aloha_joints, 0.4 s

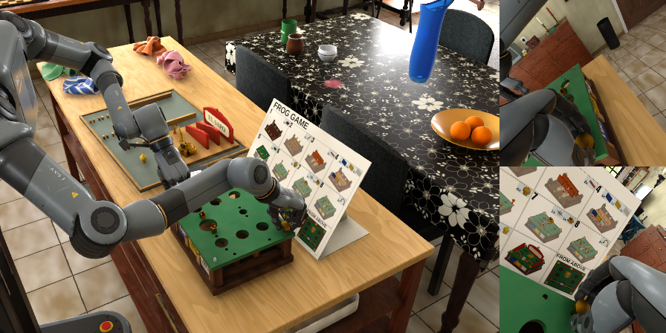R joints 34 42 -41 82 32 -55 38, 682 -243 132, -1 0 -100, 100 4 -1, 17, tips 16 30 123, 25 63 124, 6 64 124, -13 41 58. L joints 44 43 -76 118 38 -48 21, 428 -52 131, 1 0 -100, -38 92 0, 17, tips 16 -31 123, 25 -64 124, 6 -63 124, -13 -41 57. Torso joints 768. Base. Camera 326 -1125 983, 23 78 -58, 96 -29 -1
[0.760, 0.753, -1.335, 2.054, 0.662, -0.834, 0.370, 0.17, 0.016, -0.031, 0.123, 0.025, -0.064, 0.124, 0.006, -0.063, 0.124, -0.013, -0.041, 0.057, 0.589, 0.725, -0.724, 1.432, 0.558, -0.957, 0.662, 0.17, 0.016, 0.030, 0.123, 0.025, 0.063, 0.124, 0.006, 0.064, 0.124, -0.013, 0.041, 0.058, 0.768, 0.000, 0.000, 0.000]

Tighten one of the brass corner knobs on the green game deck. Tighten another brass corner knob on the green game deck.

[1.063, 0.717, -1.397, 1.851, 1.598, -0.830, -0.735, 0.02, 0.019, -0.047, 0.118, 0.024, -0.054, 0.121, 0.006, -0.055, 0.121, -0.013, -0.042, 0.057, 0.626, 0.519, -0.693, 1.307, 0.184, -1.319, 1.292, 0.03, 0.018, 0.046, 0.118, 0.024, 0.056, 0.122, 0.006, 0.056, 0.122, -0.013, 0.042, 0.056, 0.767, 0.000, 0.000, 0.000]
